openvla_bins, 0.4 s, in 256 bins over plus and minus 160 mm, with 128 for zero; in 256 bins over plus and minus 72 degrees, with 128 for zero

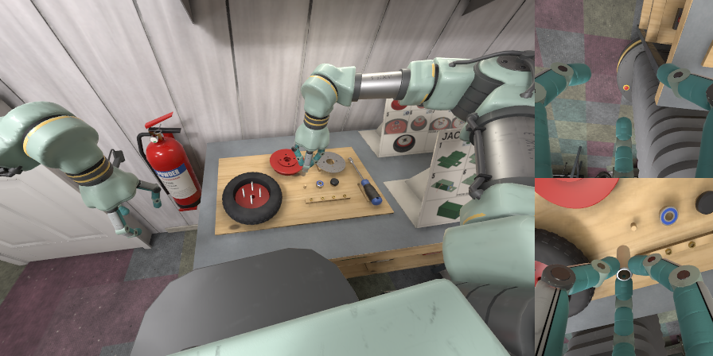R 121 -42 588, 0 65 76, 74 51 -43, 10, tips 0 -13 146, 12 6 146, -11 6 147. L -315 90 457, 0 64 76, 70 -54 46, 70, tips 0 43 147, 37 -21 147, -37 -21 147. Base. Head -13 49. Camera 556, 0 -65 -76

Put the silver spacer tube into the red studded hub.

117 130 125 127 82 74 0 128 128 128 128 128 128 128 128 128 128 128 128 128 128 128 125 128 128 128 128 128 128 128 128 128 128 128 128 128 128
